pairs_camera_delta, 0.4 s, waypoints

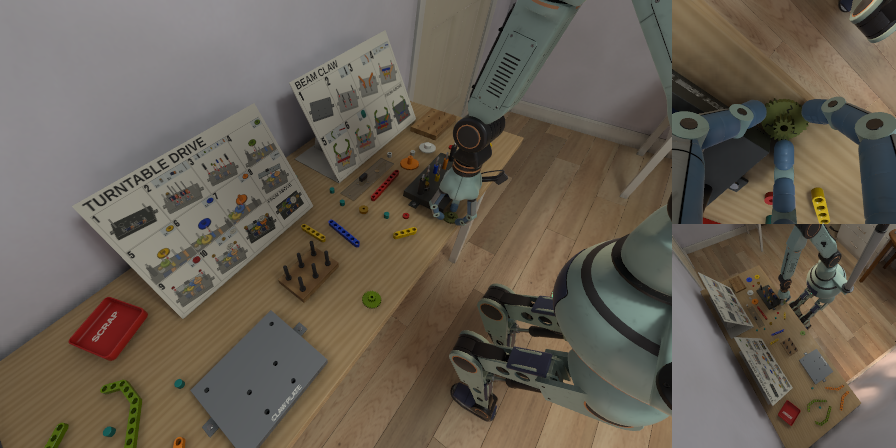R 298 -25 812, 6 65 76, -48 69 -55, 34, tips 0 -25 146, 22 12 146, -22 13 146. Base. Camera 1355, -6 -65 -76

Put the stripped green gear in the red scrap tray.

position x=+0 y=+0 z=+0 rotation rx=+0.2 ry=+0.0 rz=-0.3 grip=-11 thumb thumb_x=+0 thumb_y=+5 thumb_z=-1 index index_x=-7 index_y=-4 index_z=-2 middle middle_x=+7 middle_y=-4 middle_z=-2 | base forward=-1 left=+0 turn_left=+0.0
